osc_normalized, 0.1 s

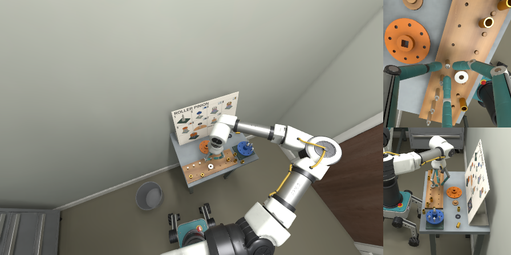R 460 -214 871, 0 0 -100, -100 9 0, 22, tips 0 -17 199, 15 9 199, -15 8 199. Base. Camera 196 -24 1723, 50 -12 -86, -24 -97 0

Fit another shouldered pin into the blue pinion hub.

[0.001, 0.000, -0.038, 0.000, 0.000, 0.000, 0.75, 0.000, 0.000, 0.000, 0.000, 0.000, 0.000, 0.000, 0.000, 0.000, 0.000, 0.000, 0.000]
